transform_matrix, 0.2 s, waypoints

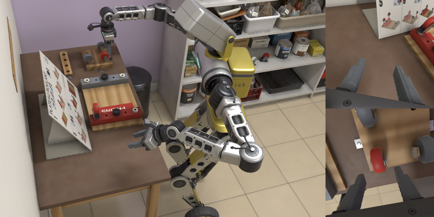R 516 -373 927, 0 0 -100, 23 -97 0, 50. L 403 305 969, 73 -30 -61, -37 -93 0, 50. Base. Camera 475 1341 2169, -12 -71 -70, -99 9 8
right matrix: 0.974 0.227 0.001 0.516 0.227 -0.974 -0.004 -0.373 0.000 0.004 -1.000 0.927; gripper: 0.050
left matrix: 0.571 -0.374 0.731 0.403 -0.228 -0.927 -0.297 0.305 0.789 0.003 -0.614 0.969; gripper: 0.050
base: 0.000 0.000 0.000

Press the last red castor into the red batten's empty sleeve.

right matrix: 0.974 0.225 0.002 0.516 0.225 -0.974 -0.005 -0.373 0.001 0.005 -1.000 0.926
left matrix: 0.570 -0.375 0.731 0.403 -0.228 -0.927 -0.297 0.305 0.789 0.003 -0.614 0.969
